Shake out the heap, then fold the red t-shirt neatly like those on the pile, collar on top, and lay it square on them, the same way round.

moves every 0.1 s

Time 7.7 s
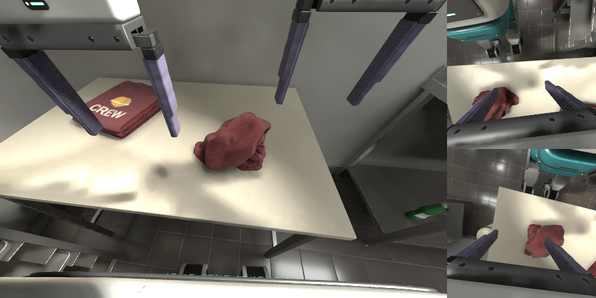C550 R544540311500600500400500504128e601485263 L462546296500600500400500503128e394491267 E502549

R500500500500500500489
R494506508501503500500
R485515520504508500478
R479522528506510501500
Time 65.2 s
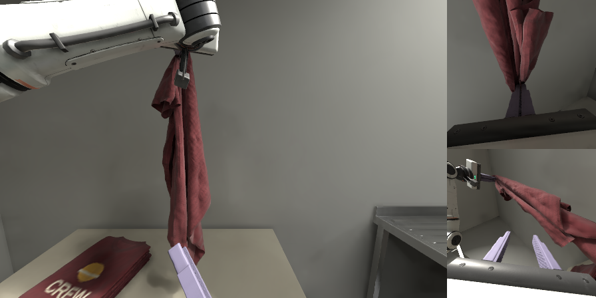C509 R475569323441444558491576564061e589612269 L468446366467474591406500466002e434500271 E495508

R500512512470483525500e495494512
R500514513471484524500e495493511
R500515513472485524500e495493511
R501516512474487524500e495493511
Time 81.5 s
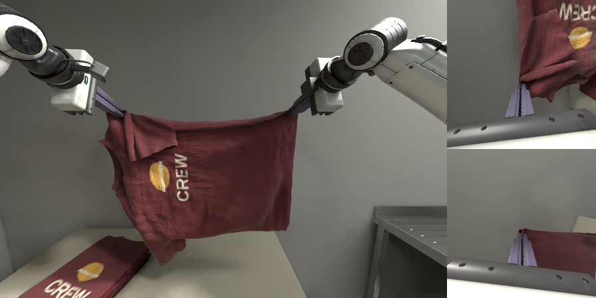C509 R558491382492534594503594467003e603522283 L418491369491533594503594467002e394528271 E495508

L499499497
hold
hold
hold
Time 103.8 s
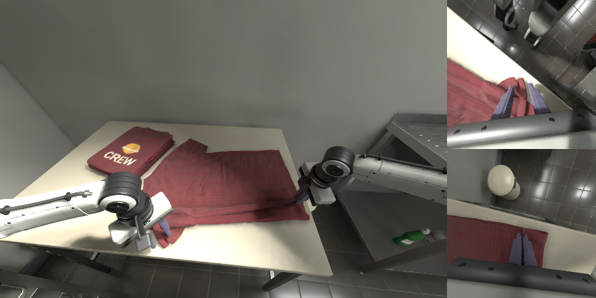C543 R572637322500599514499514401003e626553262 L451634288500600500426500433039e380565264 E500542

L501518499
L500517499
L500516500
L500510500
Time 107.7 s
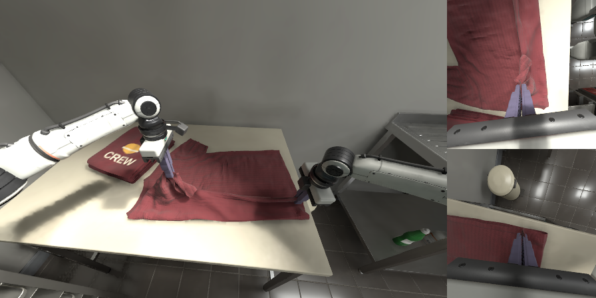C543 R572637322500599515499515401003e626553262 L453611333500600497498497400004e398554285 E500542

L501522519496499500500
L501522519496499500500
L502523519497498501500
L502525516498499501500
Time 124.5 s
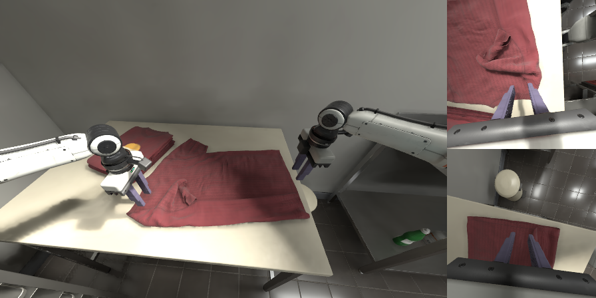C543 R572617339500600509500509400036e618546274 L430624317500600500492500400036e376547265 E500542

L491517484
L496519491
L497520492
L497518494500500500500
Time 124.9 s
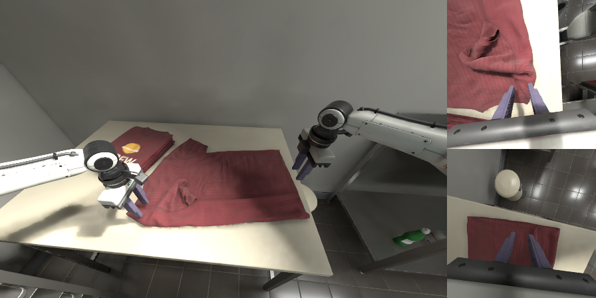C543 R572617339500600509500509400036e618546274 L427633311500600500491500400036e374548261 E500542

L498515498
L499513500
L501512500
L501509500
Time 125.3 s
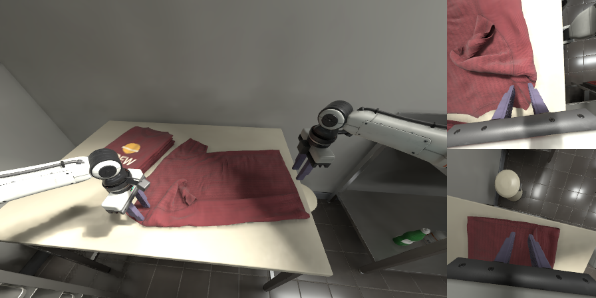C543 R572617339500600509499509400036e618546274 L427638311500600500491500400036e374550261 E500542

L500504500
hold
L500500500500500500464
hold
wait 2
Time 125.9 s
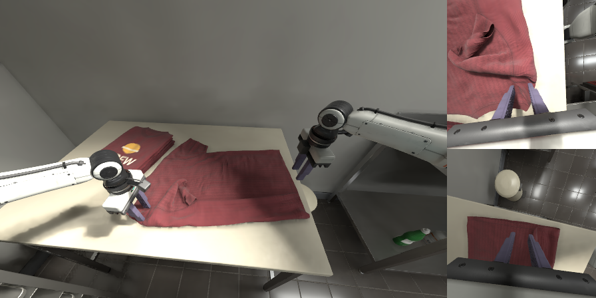C543 R572617339500600509500509400036e618546274 L427639311500600500492500400036e374551261 E500542

hold
hold
hold
hold
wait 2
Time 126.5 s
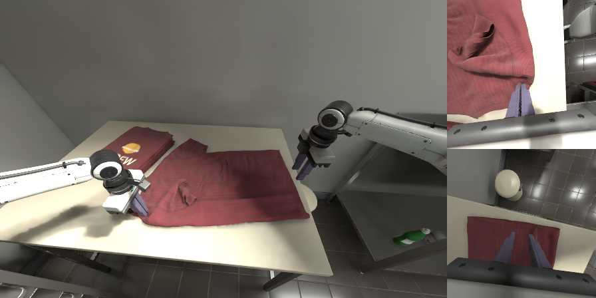C543 R572617339500600509500509400036e618546274 L427639311500600500491500400002e374551261 E500542

L497495496
L494490493
L493487491
L493488490
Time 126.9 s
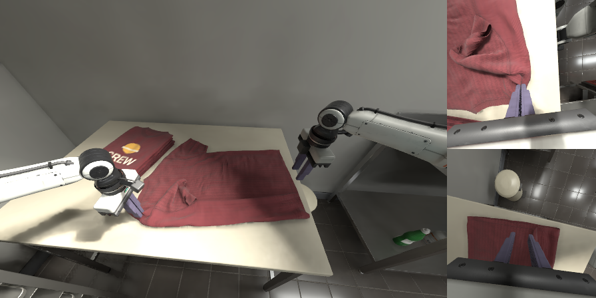C543 R572617339500600509500509400036e618546274 L424635308500600500491500400002e372549258 E500542

L493493489
L494498488
L494501487
L494502486
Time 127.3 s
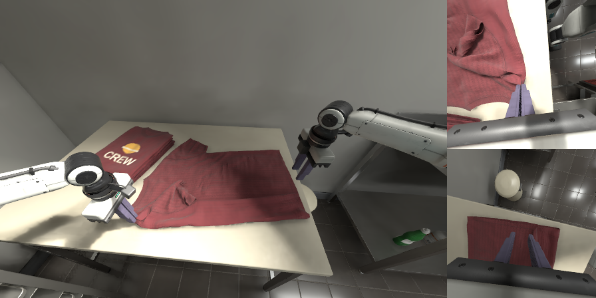C543 R572617339500600509500509400036e618546274 L421634303500600500491500400002e369548253 E500542

L494501486
L494501488
L496503490
L498506492
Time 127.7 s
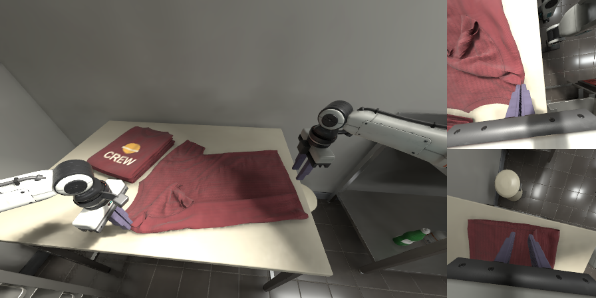C543 R572617339500600509499509400036e618546274 L420635298500600500491500400002e367547248 E500542

L499507492
L499507493
L499504496
hold
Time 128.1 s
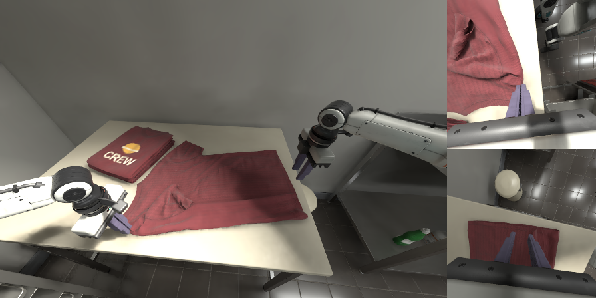C543 R572617339500600509499509400036e618546274 L419637295500600500491500400002e367547246 E500542

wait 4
L500500500500500500517
hold
hold
hold
L500498500500500500503
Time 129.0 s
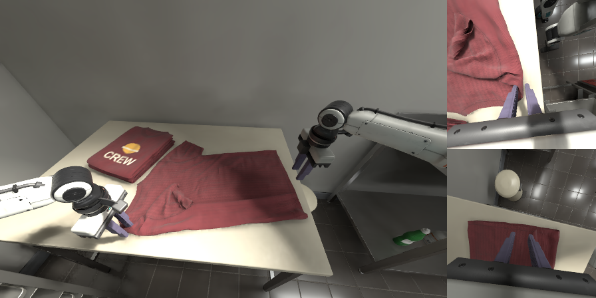C543 R572617339500600509500509400036e618546274 L419637295500600500491500400019e367547246 E500542

L499488501
L499477503500500500503
L499473503
L502474505500501500503
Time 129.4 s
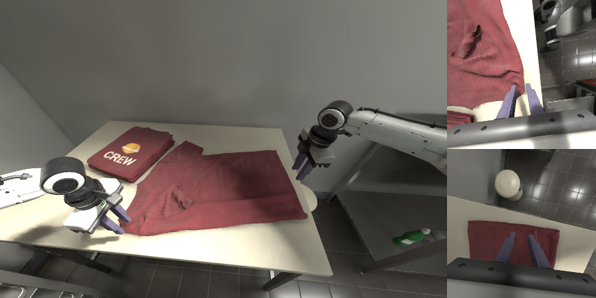C543 R572617339500600509500509400036e618546274 L419629296500600500491500400025e366545245 E500542

L512481517500505500500e506494519
L524489529500509500503e514499537
L530493534500511500500
L531494534500512500503
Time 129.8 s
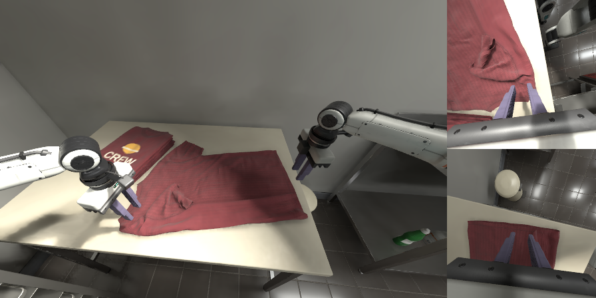C543 R572617339500600509500509400036e618546274 L427623307501600500480500402031e371545257 E500542

L530493535500511500500
L530493535500511500500
L530493535501511500500
L530493535501512500505
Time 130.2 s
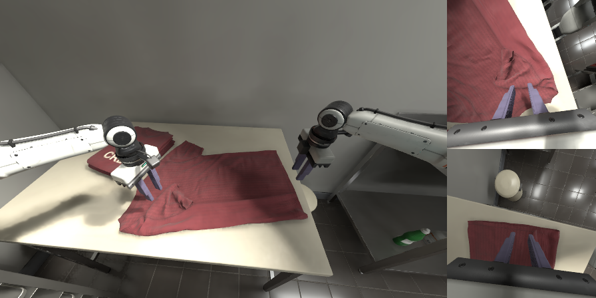C543 R572617339500600509500509400036e618546274 L441620322500600500463500407034e383546274 E500542

L530493534501512500500e531495530
L528494531501510500500
L517496520501506500500
hold
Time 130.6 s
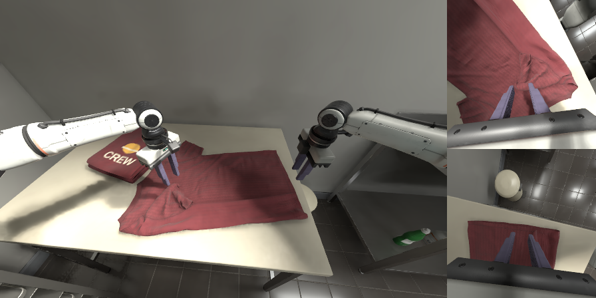C543 R572617339500600509500509400036e618546274 L451618334500600500451500413039e395545285 E500542

hold
hold
L503505495500507500500
L507509490500514500497
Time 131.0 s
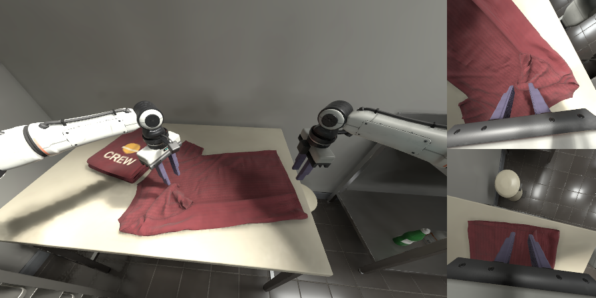C543 R572617339500600509500509400036e618546274 L452618334500600500446500416039e395545285 E500542

L508510488500516500500
L507509488500516500500
L507510488500516500500
L507510488500515500497
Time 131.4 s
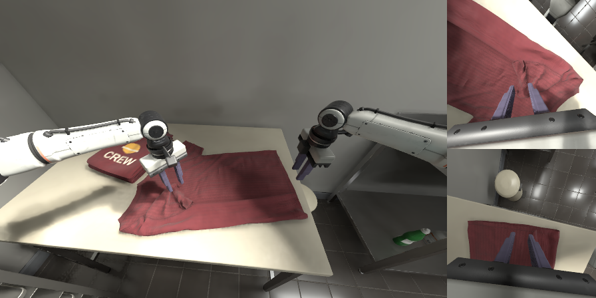C543 R572617339500600509499509400036e618546274 L456622329500600501427500431036e395547285 E500542

L508510488500515500500
L508510488500516500500
L508510488500516500500
L507510489500515500500
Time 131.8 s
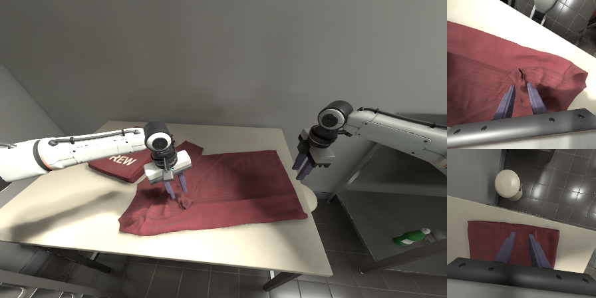C543 R572617339500600509499509400036e618546274 L459627323500600501413500451033e395549285 E500542

L504514493499509500500
L501518498e503505501
L500520501500500500500
L500518500
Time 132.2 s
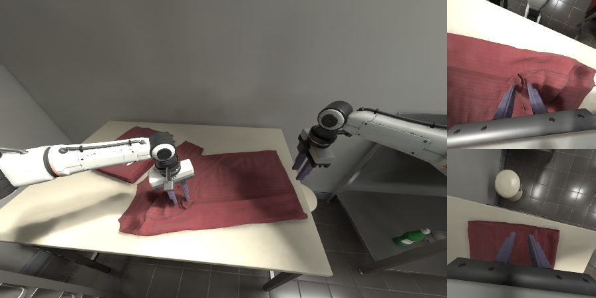C543 R572617339500600509499509400036e618546274 L460635322500600500409500458033e396552285 E500542

L500511500
hold
L500500500500500500497
L500500499500500500490
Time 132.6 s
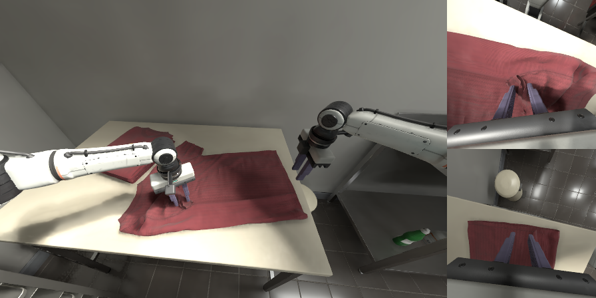C543 R572617339500600509499509400036e618546274 L460637322500600500409500458033e397554285 E500542

L500500499500500500490
L500500500500500500490
L500500500500500500490
L500500500500500500490
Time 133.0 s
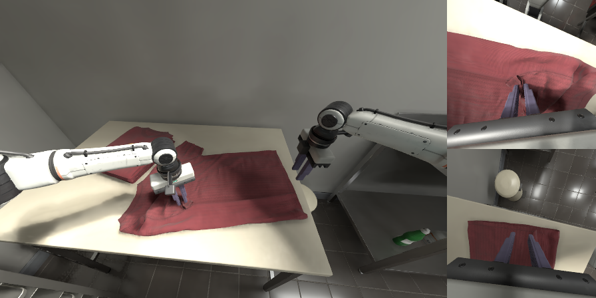C543 R572617339500600509500509400036e618546274 L460637322500600500409500458013e397554285 E500542

L500500500500500500493
L500500500500500500493
hold
L500500500500500500495
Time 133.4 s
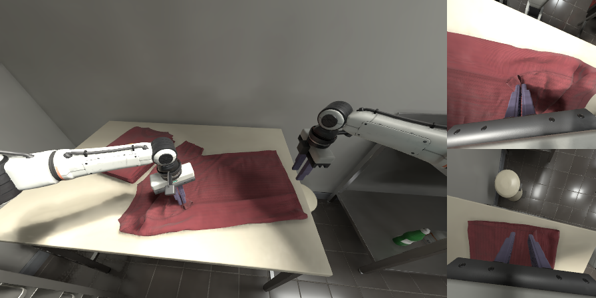C543 R572617339500600509500509400036e618546274 L460637322500600500409500458003e397554285 E500542

hold
hold
hold
L501492504500494500500
L501485507500487500500
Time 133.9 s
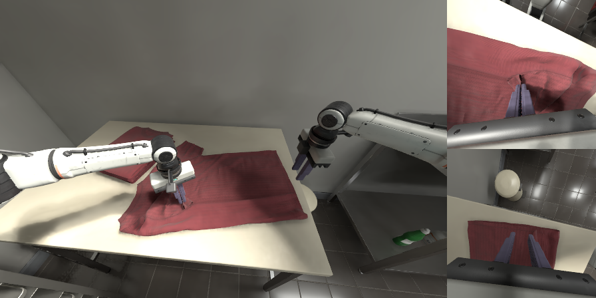C543 R572617339500600509500509400036e618546274 L460635323500600500412500452003e397553285 E500542

L501482508500485500500
L501484509500485500500
L501491512500485500500
L500499514500484500500
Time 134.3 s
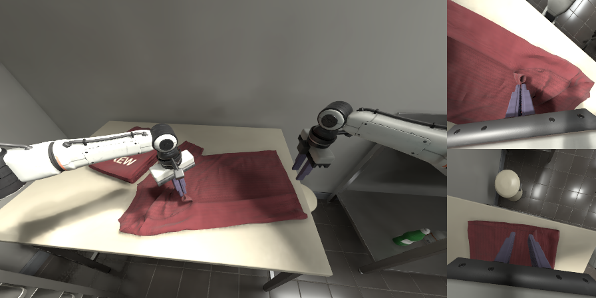C543 R572617339500600509499509400036e618546274 L461630327500600500426500433003e398551286 E500542

L500503515500484500500
L500505515501485500500e508500505
L500508513501487500500
L500510510500489500500
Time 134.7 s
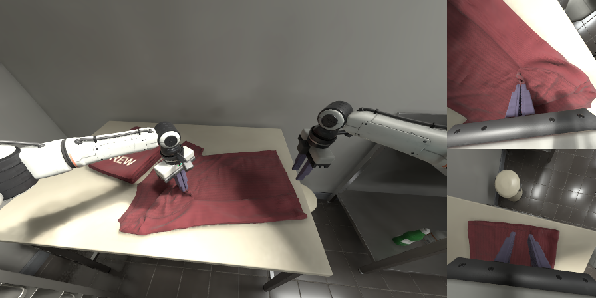C543 R572617339500600509500509400036e618546274 L461633333500600500442500419003e401552288 E500542

L500512507500491500500
L500512507501492500500
L500507504501495500500
hold
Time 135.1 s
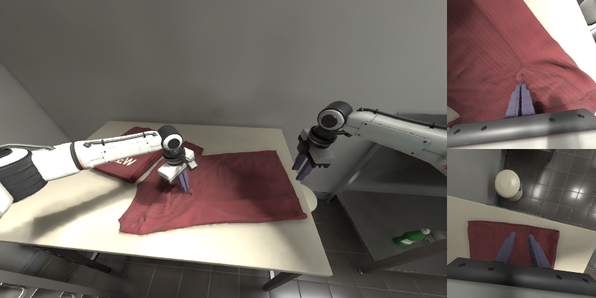C543 R572617339500600509500509400036e618546274 L461637335500600500450500413003e403555289 E500542

L500500500
hold
L500500500500500500521
L500501500
L500503501
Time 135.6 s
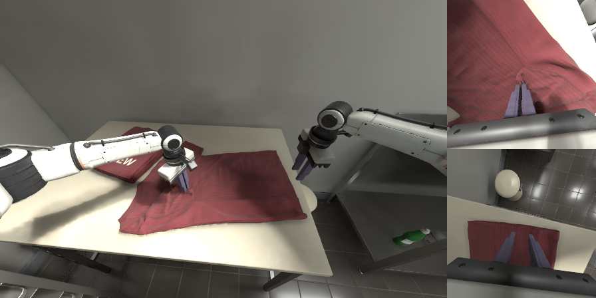C543 R572617339500600509500509400036e618546274 L461637335500600501450501414005e403555289 E500542

L503502506
L507501512
L508500514
L507497514500499500504
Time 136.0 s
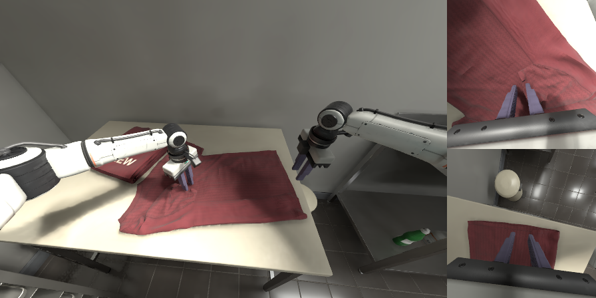C543 R572617339500600509499509400036e618546274 L463637340500600500450500413028e407556291 E500542

L501484516504495499500
L494471518508491499504
L491466518509489499500e487482497
L491465517509489499504e488482497
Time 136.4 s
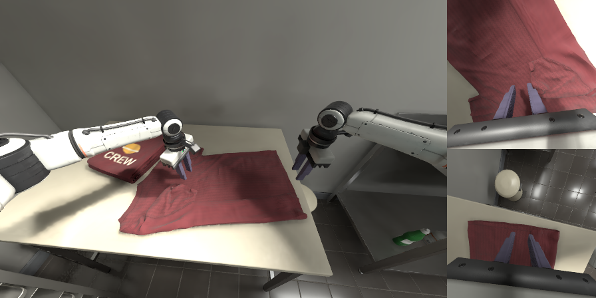C543 R572617339500600509500509400036e618546274 L462627347501600510460509409032e406551291 E500542

L490465517509489499500e487484495
L491467517508489499500e492486497
L494480510505493499500
hold
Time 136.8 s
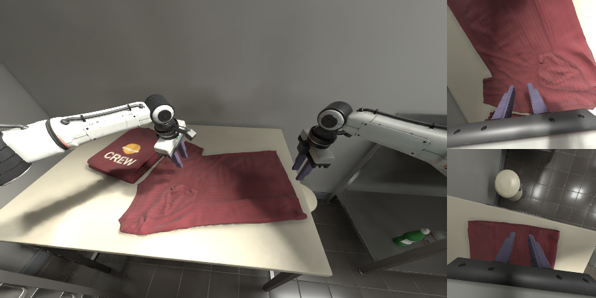C543 R572618339500600509499509400036e618546274 L458614353500598521474520406036e402545289 E500542

hold
hold
L500500500 B501500500
B510500500
B525500500
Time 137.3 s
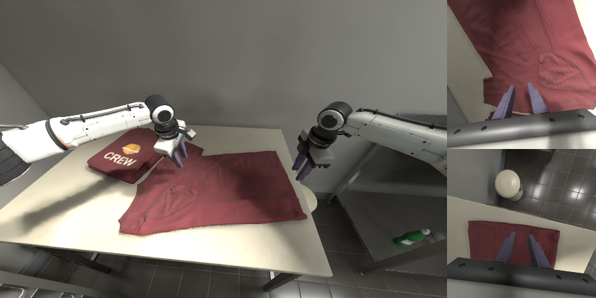C543 R572617340500600509500509400036e618546275 L458614354500598521474521406036e402545290 E500542

B539500500
B545500500
B541500500
B528500500
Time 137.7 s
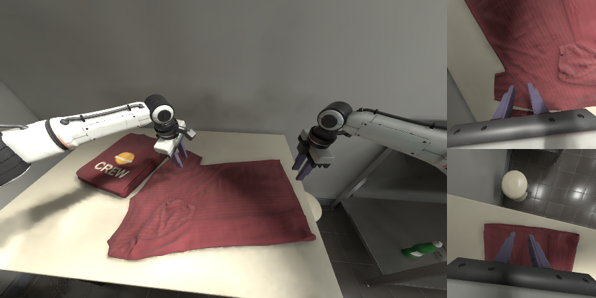C543 R572618339500600508499508400036e618546273 L458615353500598521474520406036e402545288 E500542

B511500500
hold
hold
hold
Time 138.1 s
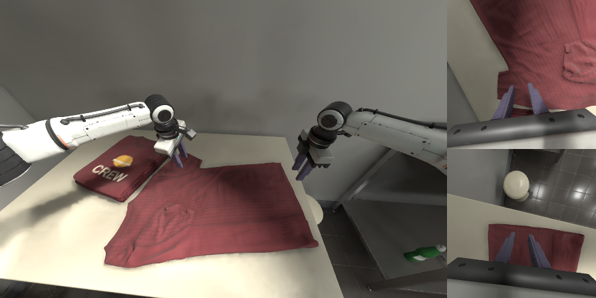C543 R572617340500600509500509400036e618546275 L458614354500598521474520406036e402545290 E500542

hold
hold
hold
hold
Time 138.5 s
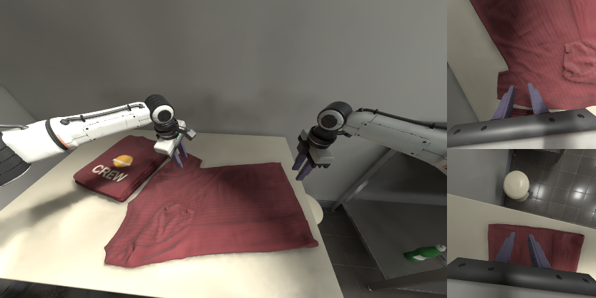C543 R572618339500600509500509400036e618546274 L458614353500598521474520406036e402545289 E500542

hold
R500499500e500503500 L500499500e500503500
Re500506500 Le500505501
Re501508500 Le500507500
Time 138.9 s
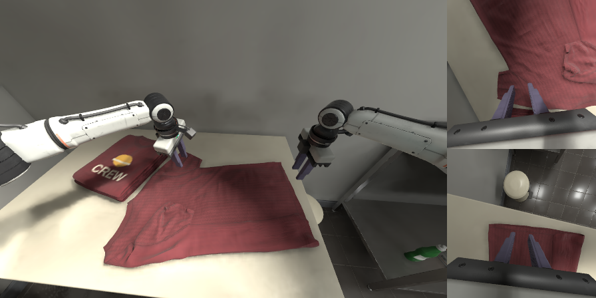C543 R572616339500600509500509400036e618545274 L458612353500598521474520406036e402545289 E500542

Re501509500 Le500508500
Re500510500 Le499508501
Re500512501 Le500510500
Re500513501 Le501511500
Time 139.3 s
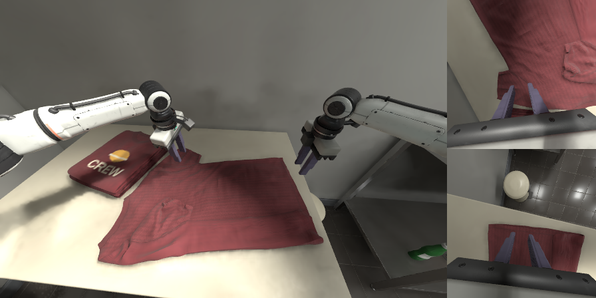C543 R572608339500600509499509400036e618542274 L458604353500598521474521406036e401540289 E500542

Re499513501 Le500512500
Re499511501 Le502510500
Re499512501 Le502510501
R500501500e499512501 Le502511501
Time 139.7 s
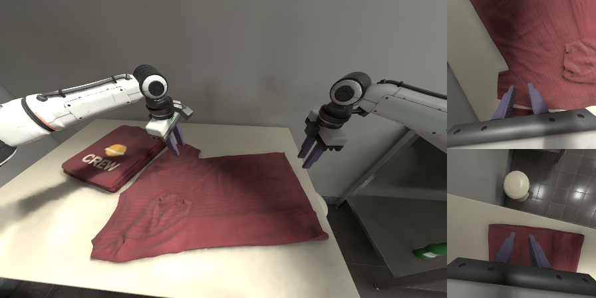C543 R572600339500600509500509400036e618540274 L458597353500598521474520406036e402538290 E500542

Re499510501 Le501509500
Re499508501 L500500500e501507500
L500501500e502505501
R500501500 Le502503501
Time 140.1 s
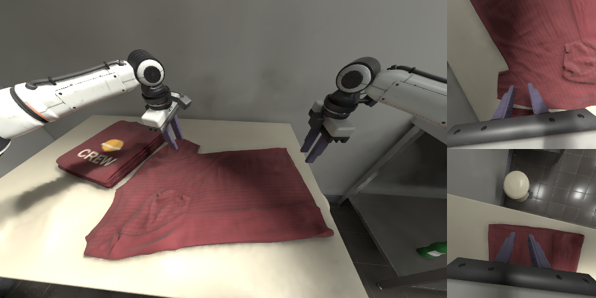C543 R572593339500600509500509400036e618536275 L458589353500598521474520406036e402534290 E500542

R500501500
hold
hold
hold
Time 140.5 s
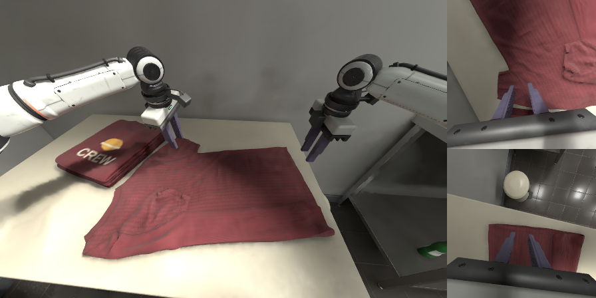C543 R572592339500600509500509400036e618536275 L458588353500598521474520406036e402533290 E500542

R498507512499499500500 L495508514501504507500
R496512524498498500500 L491515528502507513500
R496515529497498500500 L490517534501508515500
R496515528498498500500 L490516534502509516500
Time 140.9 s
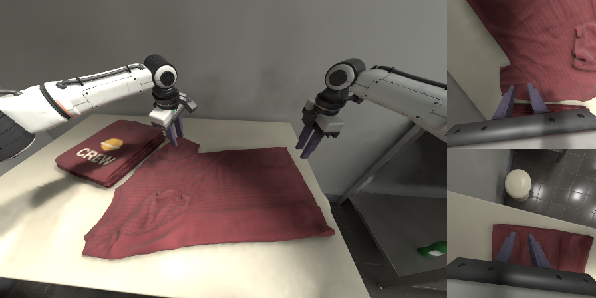C543 R571596347500600506502506400036e611537281 L455593363487597523463517408036e411534294 E500542

R496514527499497500500 L490515533503509516500
R496514528499497499500 L490516534503509516500
R496514528498498499500 L490516535502509515500
R496514528498498500500 L490515535502509515500
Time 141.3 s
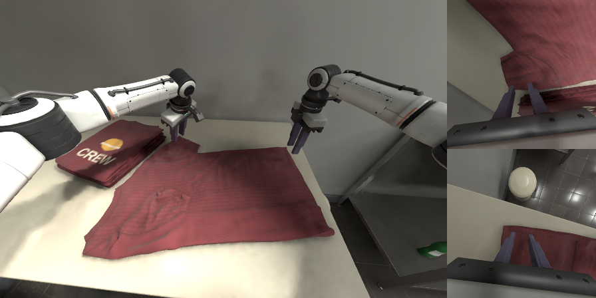C543 R569601358500600503505503400036e599540289 L451599376471592528450510414036e427537298 E500542

R496514528499498500500 L490515534503508516500
R496513526499498499500 L491514532503508515500
R498508516 L495508520502506509500
R500502506 L498502507
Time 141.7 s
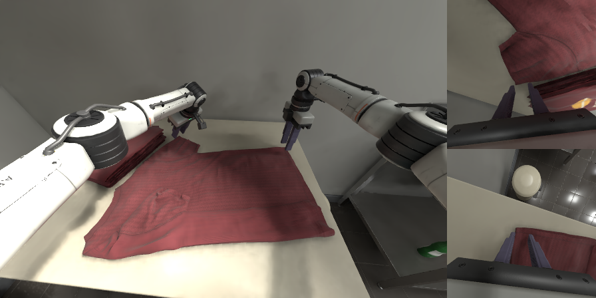C543 R567607369500600499508499400036e583541296 L447606390455583534439499421036e445542299 E500542

R501499501501500500500
L500500501501500501500
hold
hold
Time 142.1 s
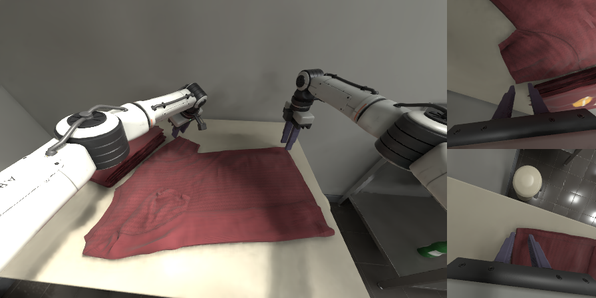C543 R568607370500600500508500400036e583541296 L447606390454582535438500421036e445543299 E500542

hold
hold
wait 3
R500506499 L501506499
R500512499 L501512499
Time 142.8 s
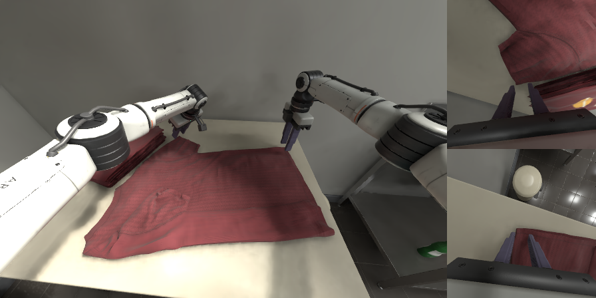C543 R568609370500600500508500400036e583542296 L447607390454582535438500421036e445543299 E500542

R500514500 L501515500
R499513501 L501514500
R499514500 L501514499
R500513500500500500493 L500512499500500500492
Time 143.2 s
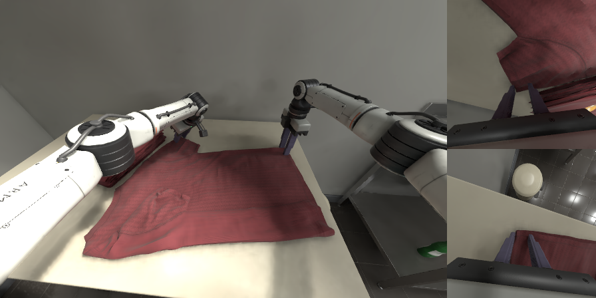C543 R568615370500600500508500400036e583545296 L447613390454582535438500421036e446547299 E500542

R500507500 L500508499e502500500
R500503498500500500490 L499503499500500499490
R500503498 L499503499500500499490
R500503498 L499503498500500500490
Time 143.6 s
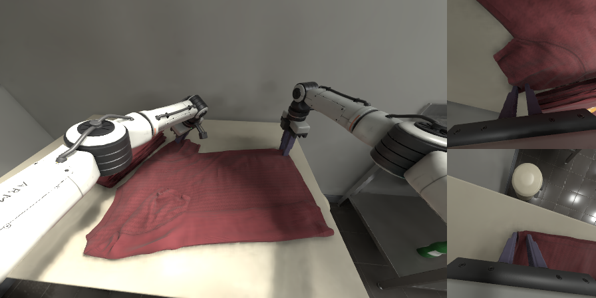C543 R568616369500600500508500400026e583546296 L447614390454581536438500421016e445547299 E500542

R500503498500500500490 L499503498499500500493
R500503498500500500490
R501503499500500500496 L499503499
hold
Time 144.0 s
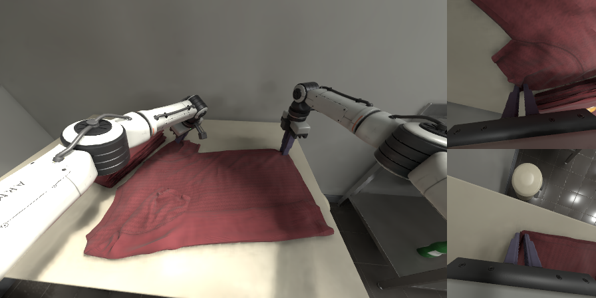C543 R568616369500600500508500400013e585546296 L447614389454582535438500421012e444546299 E500542

hold
R500503500500500500494 L500503500500500499494
R500503500500500500494 L500503500500500499494
hold
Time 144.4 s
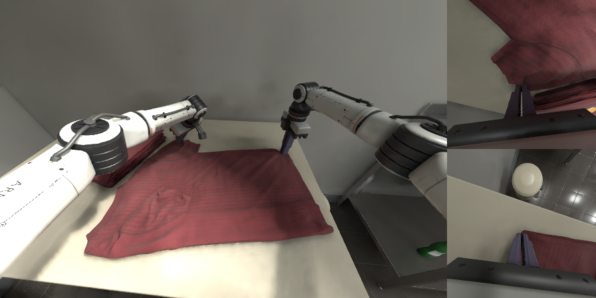C543 R568616369500600501508501400005e585546296 L447614389455582536438500421005e443546300 E500542

hold
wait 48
R501500498 L502495494498497498500
R501496496 L503487487497495496500
R501493495 L503480485497494495500
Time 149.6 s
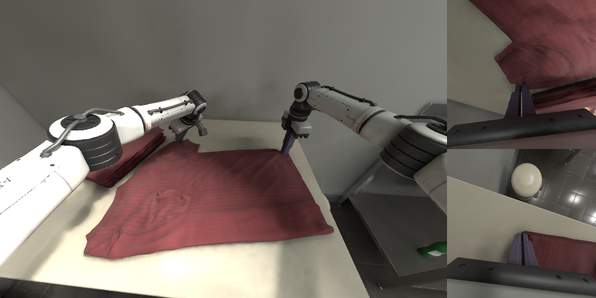C543 R568615367500600500508500400004e587546295 L447611385456584531442500418004e441544299 E500542

R500491496500500500495e505492500 L503480484497494495500
R500492496 L503480485496495495500
R500493496 L503481485496494495500
R500493496 L503481485497494495500
